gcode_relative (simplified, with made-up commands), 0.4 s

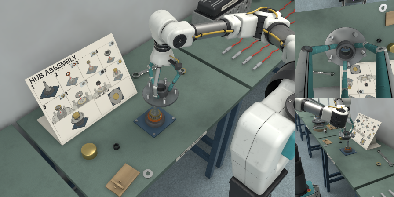R 491 -138 196, -1 0 -100, 55 83 0, 54, tips 0 -31 198, 30 20 199, -29 17 199. Base. Camera -103 490 1043, 51 -48 -72, -68 -73 0

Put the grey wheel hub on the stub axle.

G91 G1 X9.6 Y3.0 Z-11.4 A0.3 B0.2 C-3.7 S39.2
